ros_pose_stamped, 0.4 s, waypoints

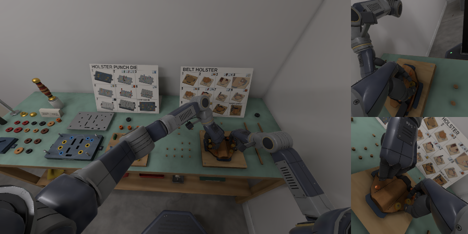R 465 -273 46, 0 1 -100, 94 33 0, 6, tips 14 32 124, 16 63 125, 6 43 72, -10 40 64, -21 40 57. L 456 -157 51, 0 0 -100, 64 77 0, 6, tips 17 -32 124, 16 -63 125, 7 -43 66, -9 -40 59, -22 -41 53. Base. Head 3 48. Camera 112 2 640, 67 4 -74, 5 -100 0
right_pose: {position: {x: 0.4649, y: -0.2729, z: 0.0464}, orientation: {x: -0.579, y: -0.815, z: -0.002, w: 0.004}}
right_gripper: {position: 0.0059}
right_thumb: {thumb_x: 0.0139, thumb_y: 0.0320, thumb_z: 0.1242}
right_index: {index_x: 0.0156, index_y: 0.0625, index_z: 0.1248}
right_middle: {middle_x: 0.0063, middle_y: 0.0432, middle_z: 0.0720}
right_ring: {ring_x: -0.0098, ring_y: 0.0400, ring_z: 0.0638}
right_little: {little_x: -0.0212, little_y: 0.0396, little_z: 0.0570}
left_pose: {position: {x: 0.4558, y: -0.1573, z: 0.0507}, orientation: {x: 0.340, y: 0.941, z: 0.000, w: 0.000}}
left_gripper: {position: 0.0059}
left_thumb: {thumb_x: 0.0170, thumb_y: -0.0324, thumb_z: 0.1240}
left_index: {index_x: 0.0155, index_y: -0.0631, index_z: 0.1248}
left_middle: {middle_x: 0.0067, middle_y: -0.0434, middle_z: 0.0665}
left_ring: {ring_x: -0.0095, ring_y: -0.0404, ring_z: 0.0587}
left_little: {little_x: -0.0216, little_y: -0.0406, little_z: 0.0534}
base: {forward: 0.0000, left: 0.0000, turn_left: 0.000}
head: {pan: 0.052, tilt: 0.838}

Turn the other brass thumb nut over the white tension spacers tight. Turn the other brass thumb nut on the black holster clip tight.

right_pose: {position: {x: 0.4654, y: -0.2740, z: 0.0462}, orientation: {x: -0.262, y: -0.965, z: 0.002, w: 0.003}}
right_gripper: {position: 0.0080}
right_thumb: {thumb_x: 0.0148, thumb_y: 0.0302, thumb_z: 0.1241}
right_index: {index_x: 0.0162, index_y: 0.0630, index_z: 0.1247}
right_middle: {middle_x: 0.0063, middle_y: 0.0433, middle_z: 0.0726}
right_ring: {ring_x: -0.0098, ring_y: 0.0401, ring_z: 0.0644}
right_little: {little_x: -0.0211, little_y: 0.0396, little_z: 0.0575}
left_pose: {position: {x: 0.4545, y: -0.1564, z: 0.0500}, orientation: {x: -0.004, y: 1.000, z: 0.003, w: -0.002}}
left_gripper: {position: 0.0069}
left_thumb: {thumb_x: 0.0169, thumb_y: -0.0312, thumb_z: 0.1239}
left_index: {index_x: 0.0156, index_y: -0.0625, index_z: 0.1248}
left_middle: {middle_x: 0.0066, middle_y: -0.0434, middle_z: 0.0671}
left_ring: {ring_x: -0.0095, ring_y: -0.0404, ring_z: 0.0593}
left_little: {little_x: -0.0213, little_y: -0.0406, little_z: 0.0536}
head: {pan: 0.054, tilt: 0.838}
